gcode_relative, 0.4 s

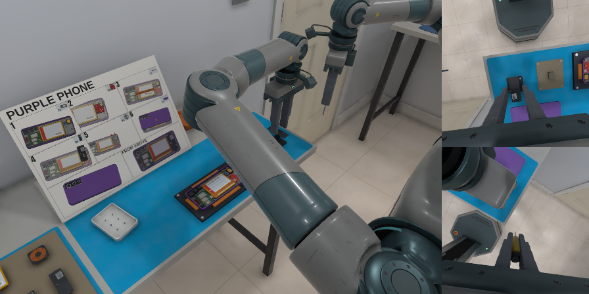R 460 -287 1000, 0 0 -100, 36 -93 0, 14. L 537 -168 916, 0 0 -100, 2 100 0, 36. Base. Camera 83 537 1545, 53 -53 -66, -70 -71 0

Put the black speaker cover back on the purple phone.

T1 G91 G1 X0.1 Y0.4 Z0.1 A0.0 B0.0 C0.0 S0.1
T2 G91 G1 X1.1 Y0.1 Z-3.1 A0.2 B0.2 C0.0 S33.0
